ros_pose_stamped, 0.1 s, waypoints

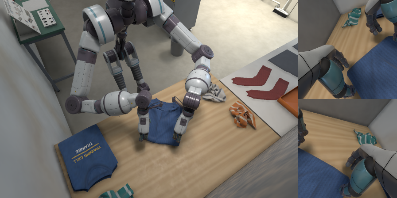R 636 -241 896, -8 9 -99, 71 -70 -12, 62, tips 22 17 153, 30 99 155, 6 99 155. L 755 -75 902, -7 10 -99, -57 81 12, 62, tips 21 -17 153, 30 -99 154, 6 -99 154. Base. Camera 1043 -495 1971, -46 32 -83, 57 82 0
right_pose: {position: {x: 0.6357, y: -0.2411, z: 0.8964}, orientation: {x: -0.921, y: -0.384, z: 0.019, w: 0.057}}
right_gripper: {position: 0.0619}
right_thumb: {thumb_x: 0.0215, thumb_y: 0.0168, thumb_z: 0.1533}
right_index: {index_x: 0.0297, index_y: 0.0991, index_z: 0.1547}
right_middle: {middle_x: 0.0059, middle_y: 0.0990, middle_z: 0.1547}
left_pose: {position: {x: 0.7552, y: -0.0749, z: 0.9019}, orientation: {x: 0.303, y: -0.951, z: -0.060, w: 0.016}}
left_gripper: {position: 0.0621}
left_thumb: {thumb_x: 0.0213, thumb_y: -0.0168, thumb_z: 0.1531}
left_index: {index_x: 0.0298, index_y: -0.0990, index_z: 0.1543}
left_middle: {middle_x: 0.0057, middle_y: -0.0995, middle_z: 0.1543}
base: {forward: 0.0000, left: 0.0000, turn_left: 0.000}

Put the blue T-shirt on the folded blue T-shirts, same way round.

right_pose: {position: {x: 0.6338, y: -0.2400, z: 0.8916}, orientation: {x: -0.938, y: -0.341, z: 0.023, w: 0.062}}
right_gripper: {position: 0.0625}
right_thumb: {thumb_x: 0.0216, thumb_y: 0.0163, thumb_z: 0.1533}
right_index: {index_x: 0.0297, index_y: 0.0994, index_z: 0.1548}
right_middle: {middle_x: 0.0059, middle_y: 0.0982, middle_z: 0.1542}
left_pose: {position: {x: 0.7693, y: -0.0883, z: 0.8934}, orientation: {x: 0.285, y: -0.956, z: -0.064, w: 0.018}}
left_gripper: {position: 0.0618}
left_thumb: {thumb_x: 0.0214, thumb_y: -0.0177, thumb_z: 0.1532}
left_index: {index_x: 0.0298, index_y: -0.0990, index_z: 0.1547}
left_middle: {middle_x: 0.0057, middle_y: -0.1000, middle_z: 0.1539}
base: {forward: -0.0007, left: 0.0000, turn_left: 0.000}
